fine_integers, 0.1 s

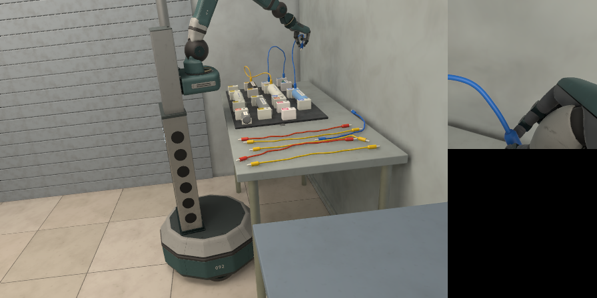R 637 94 1116, 14 37 -92, 93 -37 -1, 3, tips 15 34 124, 16 58 125, 7 45 62. Base. Camera -169 -1700 1371, 16 91 -39, 97 -22 -10
63699,9358,111596,-23769,-16018,-4771,294,1460,3370,12392,1643,5826,12518,666,4502,6244,0,0,0

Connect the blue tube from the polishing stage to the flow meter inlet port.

64310,16360,111299,-22785,-16031,-6886,0,1693,4740,11973,1822,4544,12074,665,4507,6239,0,1,1
